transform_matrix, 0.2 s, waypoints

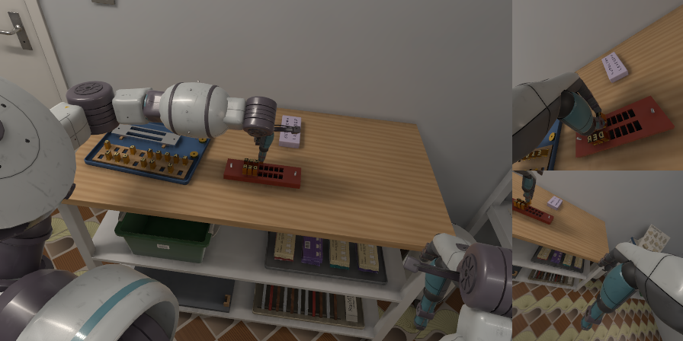R 469 -596 237, 0 0 -100, 100 0 0, 119, tips 21 -13 152, 30 130 154, 6 130 155. L 824 -102 85, 0 0 -100, -90 -43 0, 2, tips 21 -42 153, 24 -72 155, 9 -56 79. Base. Camera 20 -418 831, 67 27 -69, 43 -90 6
right matrix: 0.000 1.000 0.000 0.469 1.000 0.000 0.000 -0.596 0.000 0.000 -1.000 0.237; gripper: 0.119; thumb: 0.021 -0.013 0.152; index: 0.030 0.130 0.154; middle: 0.006 0.130 0.155
left matrix: 0.426 -0.905 -0.002 0.824 -0.905 -0.426 -0.002 -0.102 0.001 0.003 -1.000 0.085; gripper: 0.002; thumb: 0.021 -0.042 0.153; index: 0.024 -0.072 0.155; middle: 0.009 -0.056 0.079
base: 0.000 0.000 0.000

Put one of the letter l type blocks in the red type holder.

right matrix: -0.001 1.000 0.000 0.469 1.000 0.001 0.000 -0.596 0.000 0.000 -1.000 0.237
left matrix: 0.425 -0.905 -0.001 0.824 -0.905 -0.425 -0.001 -0.102 0.001 0.002 -1.000 0.080; gripper: 0.000; thumb: 0.023 -0.058 0.148; index: 0.027 -0.055 0.149
